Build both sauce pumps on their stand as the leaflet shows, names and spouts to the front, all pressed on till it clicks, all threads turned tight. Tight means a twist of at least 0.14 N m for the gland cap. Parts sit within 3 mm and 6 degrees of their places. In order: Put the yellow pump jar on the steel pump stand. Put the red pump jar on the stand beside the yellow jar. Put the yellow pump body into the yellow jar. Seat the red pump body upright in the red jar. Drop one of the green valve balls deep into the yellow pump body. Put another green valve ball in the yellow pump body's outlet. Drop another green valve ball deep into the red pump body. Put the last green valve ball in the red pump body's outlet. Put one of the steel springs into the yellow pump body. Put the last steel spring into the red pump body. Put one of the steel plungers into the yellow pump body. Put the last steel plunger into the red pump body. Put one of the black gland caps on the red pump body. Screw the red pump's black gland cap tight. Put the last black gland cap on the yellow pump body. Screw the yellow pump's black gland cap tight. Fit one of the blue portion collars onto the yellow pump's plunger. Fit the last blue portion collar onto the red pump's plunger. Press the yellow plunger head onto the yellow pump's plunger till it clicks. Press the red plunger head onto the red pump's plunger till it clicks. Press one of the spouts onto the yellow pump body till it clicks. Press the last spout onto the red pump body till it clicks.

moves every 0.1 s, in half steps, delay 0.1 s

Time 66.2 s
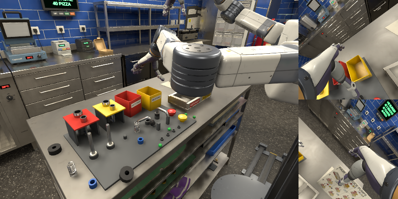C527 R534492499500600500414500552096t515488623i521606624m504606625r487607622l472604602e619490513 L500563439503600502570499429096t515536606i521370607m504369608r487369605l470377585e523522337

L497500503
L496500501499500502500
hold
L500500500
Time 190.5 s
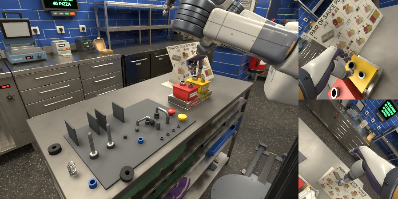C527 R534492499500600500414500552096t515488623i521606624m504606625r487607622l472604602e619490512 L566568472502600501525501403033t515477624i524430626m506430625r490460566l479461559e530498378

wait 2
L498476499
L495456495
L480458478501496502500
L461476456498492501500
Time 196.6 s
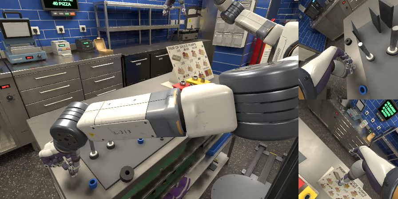C527 R534492499500600500414500552096t515488623i521606624m504606625r487607622l472604602e619490512 L442594334500600500586500449016t515472625i524441626m506441626r490460566l479461559e537523303

Lt501484495i499507498m500503497r500500497l500500497
Lt501486496m499505498l501500497
Li499508498m499506498r500500497
Lr500500497l501499498
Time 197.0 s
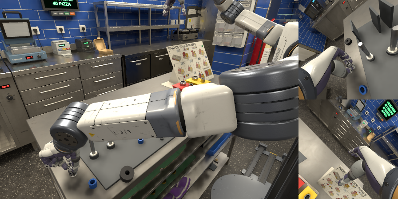C527 R534492499500600500414500552096t515488623i521606624m504606625r487607622l472604602e619490512 L442594334500600500586500449013t515468624i524441626m506439625r490460563l479461557e537523303

Ll500500498
Lr500500497l500500498
Ll500500498
Lr500499497l500499498
L500488500
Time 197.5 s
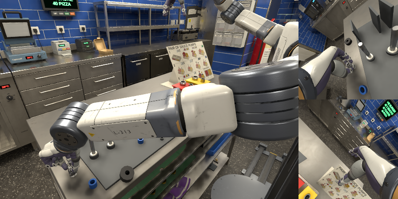C527 R534492499500600500414500552096t515488623i521606624m504606625r487607622l472604602e619490512 L442594334500600500586500449012t515468624i525442626m506440625r491460559l479460553e537523303

L501462502
L503426505r499499499l500499499
L509396512500502500500e512464484
L523380523500506500500e521460478
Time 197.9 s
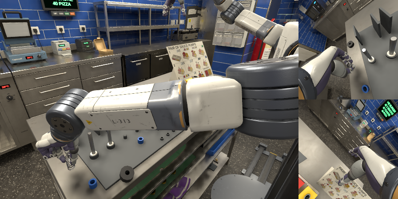C527 R534492499500600500414500552096t515488623i521606624m504606625r487607622l472604602e619490512 L442584335500600500586500449012t515468624i525442626m506440625r490459557l479459552e539521301

L537378540500510500500i498508497r500499499l500499499
L556392562499516498500
L569416579499520498500
L581444594499524498500
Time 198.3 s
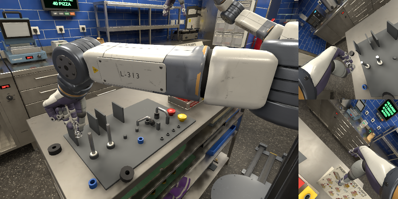C527 R534492499500600500414500552096t515488623i521606624m504606625r487607622l472604602e619490512 L452560347500600500580500440012t515468624i524442626m506440625r490458556l478458551e544514296

L589470602500526500500
L593490608500528500500e510494491
L593500608502528499500
L593506610501530498500
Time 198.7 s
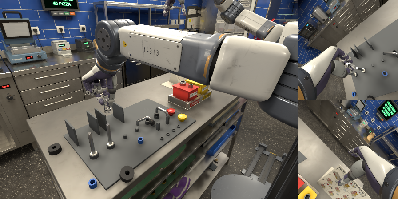C527 R534492499500600500414500552096t515488623i521606624m504606625r487607622l472604602e619490512 L471556368499600500568500427012t515468624i524442626m506440625r490458556l478458551e546513294

L593508608501528498500
L595508609499528498500
L592506606499528498500e479478528
L593504608502528499500e473474538
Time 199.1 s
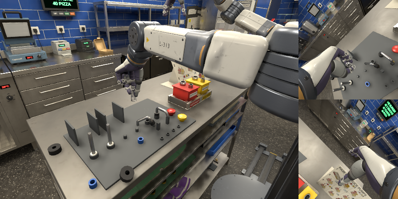C527 R534492499500600500414500552096t515488623i521606624m504606625r487607622l472604602e619490512 L487557387500600499554500416012t515468624i524442626m506440625r490458556l478458551e544512296

L593504608502528499500e469470548
L595506609502528499500
L592506606499528498500
L593506608499528498500
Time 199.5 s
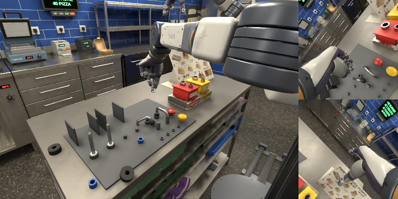C527 R534492499500600500414500552096t515488623i521606624m504606625r487607622l472604602e619490512 L509558411500600500534500406012t515468624i524442626m506440625r490458556l478458551e536506309

L593506608500526500500e463470585
L595506607502528499500e466468592
L592506606502528499500e470472599
L589504602502526499500e474480604
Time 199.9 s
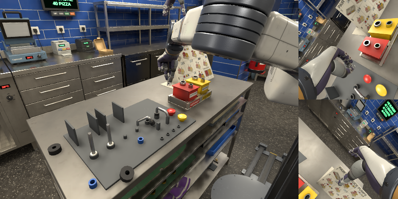C527 R534492499500600500414500552096t515488623i521606624m504606625r487607622l472604602e619490512 L525559430500600500518500402012t515468624i524442626m506440625r490458556l478458551e530501322

L586504597500524500500e480482605
L572504582500520500500e487486590
L551504561502516499500e493492568
L530502535502510499500
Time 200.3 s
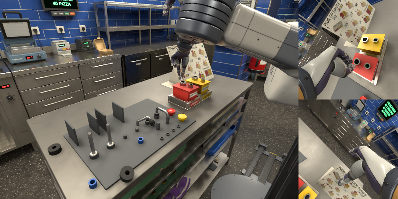C527 R534492499500600500414500552096t515488623i521606624m504606625r487607622l472604602e619490512 L541560448500600499502499400012t515468624i524442626m506440625r490458556l478458551e526497343

L514500515
hold
hold
hold
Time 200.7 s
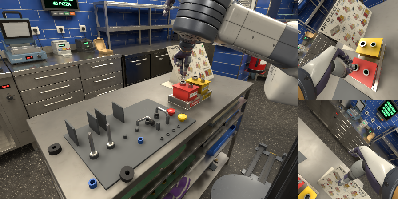C527 R534492499500600500414500552096t515488623i521606624m504606625r487607622l472604602e619490512 L544560452500600500499500400012t515468624i524442626m506440625r490458556l478458551e526496348

hold
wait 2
L499502496510500497500
L498506492525500493500
L499510488537500492500
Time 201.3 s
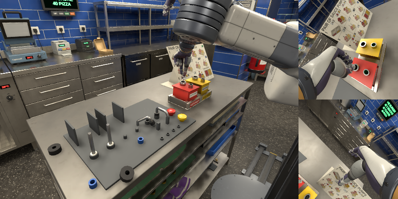C527 R534492499500600500414500552096t515488623i521606624m504606625r487607622l472604602e619490512 L544560451501600504499504400012t515468624i524442626m506440625r490458556l478458551e526497347

L498512486538500496500
L501512487533500499500
L503510495519500501500
L502508499508502500500
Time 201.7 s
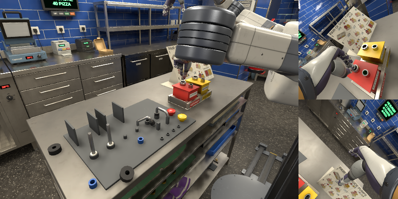C527 R534492499500600500414500552096t515488623i521606624m504606625r487607622l472604602e619490512 L544563450503596528500528404012t515468624i524442626m506440625r490458556l478458551e525506335

L499506498
L498504492
L500502492
L500500492
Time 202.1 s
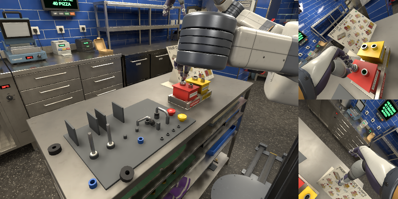C527 R534492499500600500414500552096t515488623i521606624m504606625r487607622l472604602e619490512 L544564449504595530499530405012t515468624i524442626m506440625r490458556l478458551e525509333

L501504496
L500506500496498499500
L500506508484498500500
L499504513473500501500i497509497m501505498r500499499e498460554
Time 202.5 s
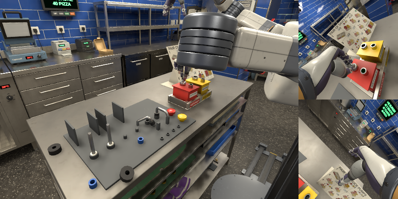C527 R534492499500600500414500552096t515488623i521606624m504606625r487607622l472604602e619490512 L544564449504596528500528404012t515468624i524442626m506440625r490458556l478458551e525509332

L500504516469502500500e499454560
L500506515471500499500
L500506515471500501500
L501506510482500501500
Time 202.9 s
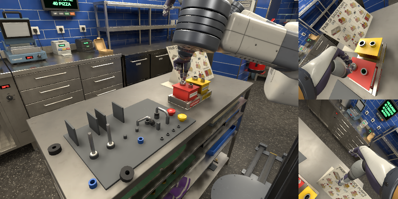C527 R534492499500600500414500552096t515488623i521606624m504606625r487607622l472604602e619490512 L544565451504600508499508400013t515469624i523442626m507440625r490457555l478458551e525502343

L500508506492500500500
L500510500
L499512498
hold
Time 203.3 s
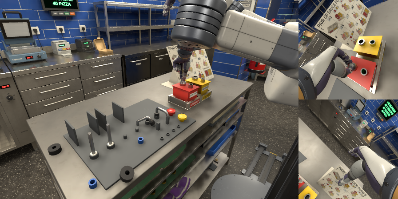C527 R534492499500600500414500552096t515488623i521606624m504606625r487607622l472604602e619490512 L544567452503600502499502400013t515469624i523442626m507440625r490457555l478458551e525500348

L500504500
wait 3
Lt501492498i499505498m500503499
Lt500499500i500501500m500501500
Lt500502500i500498500m500498500
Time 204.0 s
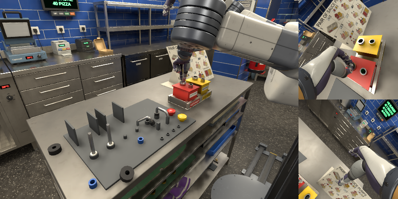C527 R534492499500600500414500552096t515488623i521606624m504606625r487607622l472604602e619490512 L544568452503600502499502400013t515469624i523442626m507440625r490457555l478458551e525501348

Lt500503500i500496500m500496500
Lt500507500i500489500m500492500r500501501l500501501
Lt501508500i500488500m500491500r500501502
Lt501504500i500492500m500494500r500501505l500501504
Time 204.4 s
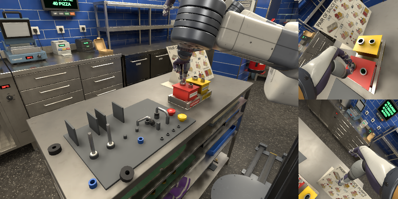C527 R534492499500600500414500552096t515488623i521606624m504606625r487607622l472604602e619490512 L544568452503600502499502400022t514473625i523437626m507436625r490457556l478458551e525501348

Li500498499r500501504l501503505
Lr500501506l501502506
Lm499500500r500501505
Lr500501505l500500503
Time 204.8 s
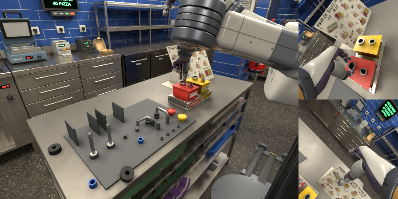C527 R534492499500600500414500552096t515488623i521606624m504606625r487607622l472604602e619490512 L544568452503600502499502400032t515477625i523430625m507430625r490459561l479461556e525501348

Lr500500502
Lr500500501
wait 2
Li500499501
Lt500506501i500492502m500506497
Lt500518502i497480502m499518482
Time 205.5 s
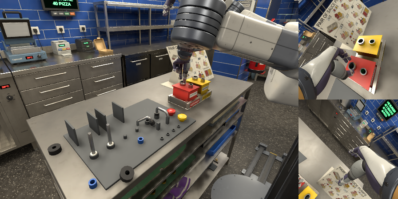C527 R534492499500600500414500552096t515488623i521606624m504606625r487607622l472604602e619490512 L544568452503600502499502400034t515478625i523427626m506431624r490460566l478461559e525501348

Lt500529500i496471499m500527462
Lt500528497i494474496m500519460
Li494485496m501507470
Lt500508498i496494498m501501488
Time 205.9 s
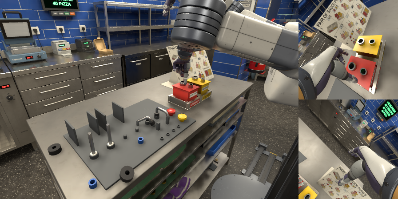C527 R534492499500600500414500552096t515488623i521606624m504606625r487607622l472604602e619490512 L544568452503600502499502400065t515507624i518398625m506457584r490460566l478461559e525501348

Lm500500495
Lm500500497
hold
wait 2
L500478500
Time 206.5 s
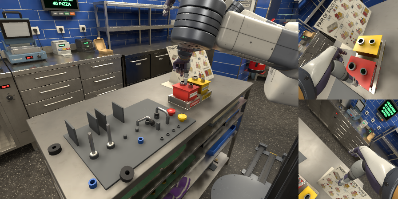C527 R534492499500600500414500552096t515488623i521606624m504606625r487607622l472604602e619490512 L544568452503600502499502400071t515512623i515394624m506457574r490460566l478461559e525501348

L495460495t500495501i500510502
L482460480t500489501i500517502e507484471
L465478462t500486501i500516501
L441494435t500487500i500511500
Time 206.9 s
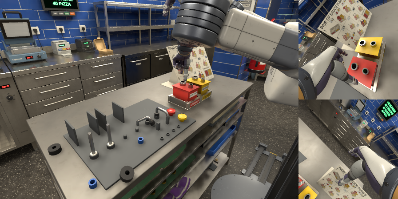C527 R534492499500600500414500552096t515488623i521606624m504606625r487607622l472604602e619490512 L543562450503600502499502400061t515507624i515404626m506457574r490460566l478461559e525499345

L423506415498500501500t500488500i500511500
L414512403t500488500i500512500e515536403
L409512400t500487500i500511500e522534403
L409512398501500502500t500489500i500512500e526534412
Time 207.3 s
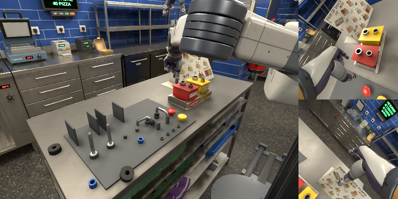C527 R534492499500600500414500552096t515488623i521606624m504606625r487607622l472604602e619490512 L529562435503600501499501400037t515490624i515420626m506457574r490460566l478461559e527504329

L409512398499500502500t500491500i500505500e527534422
L408514396t500491500i500506500e528532433
L409512398t500501500e526528443
L409514398t500497499i500510498m500500499r500500499l501500499e525522454
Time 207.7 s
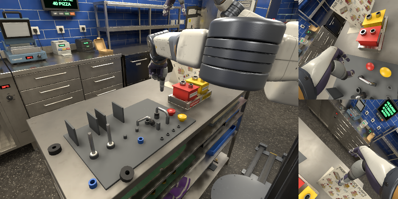C527 R534492499500600500414500552096t515488623i521606624m504606625r487607622l472604602e619490512 L510565414502600501499501400020t515478625i515430626m506457574r490460566l478461559e533511312

L409512400499500502500t500499500i500502500m500499500r500500501l501500500
L409512400t500493499i500505499m500500499r500500499
L407512399t500497500i500498500m500500501r500500501l500500501
L407512399t500497499i500502499e504508493
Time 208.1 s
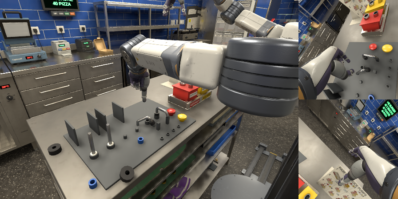C527 R534492499500600500414500552096t515488623i521606624m504606625r487607622l472604602e619490512 L492567394502600501499501400014t515475624i516435625m506457573r490460566l479461559e537516305

L409512398499500502500t500494499i500506499m500500498r500500498l500499498e497502503
L415512405t500499500i499500500m500499500r499500500l500499500
L421510413t500495499i500504499m500500499r500500499l500500499
L436508430t500503501i500495501m500500502r500500501l500500501
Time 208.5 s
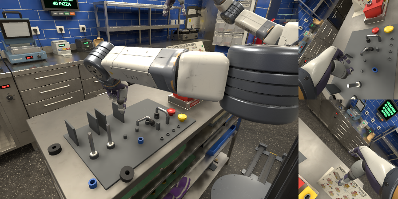C527 R534492499500600500414500552096t515488623i521606624m504606625r487607622l472604602e619490512 L473570373501600501500501400007t515470623i516439624m506457572r490460565l479460558e537517304

L456506452r500500501l500501501
L479504475
hold
Li499499500
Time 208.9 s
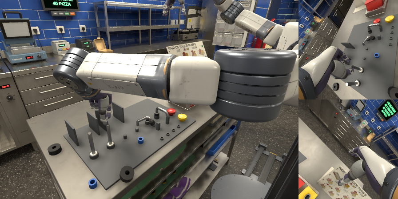C527 R534492499500600500414500552096t515488623i521606624m504606625r487607622l472604602e619490512 L464571362501600501499501400011t515472624i516435625m506457574r490460566l478461560e534519308

hold
hold
hold
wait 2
L500522500
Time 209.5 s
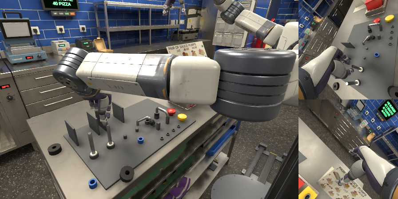C527 R534492499500600500414500552096t515488623i521606624m504606625r487607622l472604602e619490512 L464571362501600500500500400012t515473624i515434625m506457574r490460566l478461560e534519308

L500544500
L499554498
L500548500
L500530500e499500504
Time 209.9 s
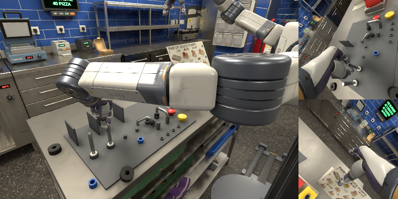C527 R534492499500600500414500552096t515488623i521606624m504606625r487607622l472604602e619490512 L464578362501600500500500400012t515473624i515434625m506457574r490460566l478461560e534521308

L500514500e499496502
L500500500
Lt500495500i500504500
hold
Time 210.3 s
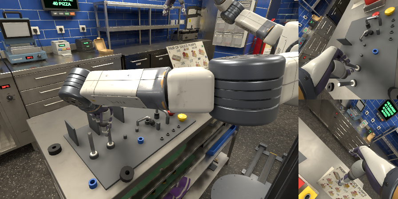C527 R534492499500600500414500552096t515488623i521606624m504606625r487607622l472604602e619490512 L464582362500600500499500400012t515473624i515434625m506457574r490460566l478461560e534521309

Li501504500
Lt500496500i501504500
Lt500496500i501504500
Lt500496500i500504500
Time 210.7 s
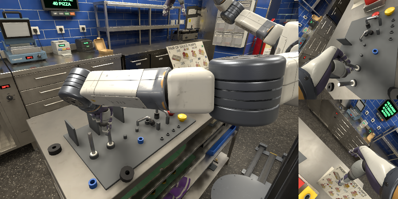C527 R534492499500600500414500552096t515488623i521606624m504606625r487607622l472604602e619490512 L464582362500600500499500400005t515468624i516439625m506457574r490460566l478461560e534521308

Lt500496500i500504500
Lt500498499i500502499
Lt500494498i501506498m500500498r500500498l501499498
Lt500492497i501508497m500500497r500500497
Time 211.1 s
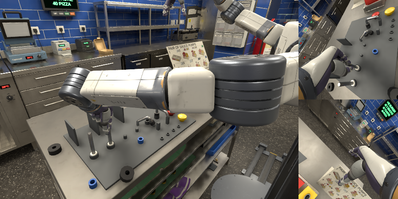C527 R534492499500600500414500552096t515488623i521606624m504606625r487607622l472604602e619490512 L464582362500600500500500400001t515465625i516441625m506457574r490460566l478461560e534521308

Lt500491497i501508497m500500497l501499497
Lt501491497i501508497m500500497r500500497
Lm500500497r500500497l500500498
Li501509497m500500497r500500497l500500498
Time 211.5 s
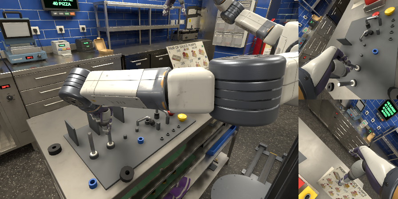C527 R534492499500600500414500552096t515488623i521606624m504606625r487607622l472604602e619490512 L464582362500600500500500400000t515464624i516442625m506456571r490460562l479460556e534521308

Lm500500497r500500497l500500498
Lm500500497l500499498
L500486500m500500497r500499497l500499498
L500462500
L506440509m500500497r500499498l500499498
